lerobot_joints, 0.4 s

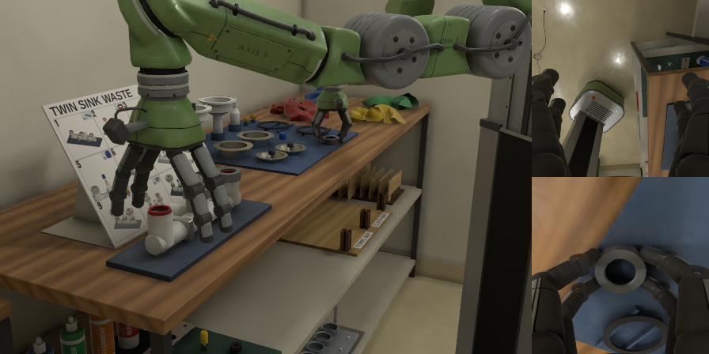R joints 95 25 27 43 142 116 53, 38 -729 26, 0 0 -100, 99 -11 0, 41, tips 18 -29 147, 18 29 147, -18 30 147, -18 -30 147. L joints 7 50 26 32 127 138 -111, 679 268 213, 0 0 -100, 62 -78 0, 126, tips 18 74 147, 18 -74 147, -18 -74 147, -18 74 147. Torso joints 733. Base. Camera 774 990 492, -28 -91 -31, -96 29 0
{"right_j1.pos": 94.9, "right_j2.pos": 24.7, "right_j3.pos": 26.7, "right_j4.pos": 43.2, "right_j5.pos": 141.8, "right_j6.pos": 115.9, "right_j7.pos": 52.9, "right_grip.pos": 33, "right_thumb_x.pos": 18.1, "right_thumb_y.pos": -28.5, "right_thumb_z.pos": 147.0, "right_index_x.pos": 18.4, "right_index_y.pos": 28.8, "right_index_z.pos": 146.7, "right_middle_x.pos": -18.4, "right_middle_y.pos": 29.5, "right_middle_z.pos": 146.9, "right_ring_x.pos": -18.4, "right_ring_y.pos": -30.2, "right_ring_z.pos": 146.8, "left_j1.pos": 7.0, "left_j2.pos": 49.7, "left_j3.pos": 26.2, "left_j4.pos": 32.2, "left_j5.pos": 127.4, "left_j6.pos": 138.4, "left_j7.pos": -111.2, "left_grip.pos": 100, "left_thumb_x.pos": 18.4, "left_thumb_y.pos": 74.0, "left_thumb_z.pos": 146.6, "left_index_x.pos": 18.4, "left_index_y.pos": -74.1, "left_index_z.pos": 146.5, "left_middle_x.pos": -18.4, "left_middle_y.pos": -74.1, "left_middle_z.pos": 146.5, "left_ring_x.pos": -18.4, "left_ring_y.pos": 74.1, "left_ring_z.pos": 146.5, "t1.pos": 732.9, "forward.pos": 0.0, "left.pos": 0.0, "turn_left.pos": 0.0}

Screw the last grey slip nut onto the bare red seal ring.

{"right_j1.pos": 94.9, "right_j2.pos": 24.7, "right_j3.pos": 26.7, "right_j4.pos": 43.2, "right_j5.pos": 141.8, "right_j6.pos": 115.8, "right_j7.pos": 53.0, "right_grip.pos": 18, "right_thumb_x.pos": 18.1, "right_thumb_y.pos": -17.0, "right_thumb_z.pos": 143.0, "right_index_x.pos": 18.4, "right_index_y.pos": 10.1, "right_index_z.pos": 141.0, "right_middle_x.pos": -18.4, "right_middle_y.pos": 11.7, "right_middle_z.pos": 141.1, "right_ring_x.pos": -18.4, "right_ring_y.pos": -13.0, "right_ring_z.pos": 141.7, "left_j1.pos": 7.0, "left_j2.pos": 49.7, "left_j3.pos": 26.2, "left_j4.pos": 32.2, "left_j5.pos": 127.4, "left_j6.pos": 138.4, "left_j7.pos": -111.2, "left_grip.pos": 100, "left_thumb_x.pos": 18.4, "left_thumb_y.pos": 74.0, "left_thumb_z.pos": 146.6, "left_index_x.pos": 18.4, "left_index_y.pos": -74.1, "left_index_z.pos": 146.5, "left_middle_x.pos": -18.4, "left_middle_y.pos": -74.1, "left_middle_z.pos": 146.5, "left_ring_x.pos": -18.4, "left_ring_y.pos": 74.1, "left_ring_z.pos": 146.5, "t1.pos": 732.9, "forward.pos": 0.0, "left.pos": 0.1, "turn_left.pos": 0.0}
